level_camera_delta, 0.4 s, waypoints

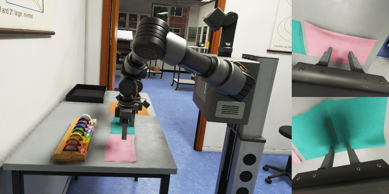R -35 450 1185, 0 100 0, -5 0 100, 37. L -56 402 921, 0 100 0, 5 0 -100, 48. Base. Camera 464, 2 25 97, 100 -9 0

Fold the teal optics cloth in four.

R500503500500500500495 L500500500 B500500500
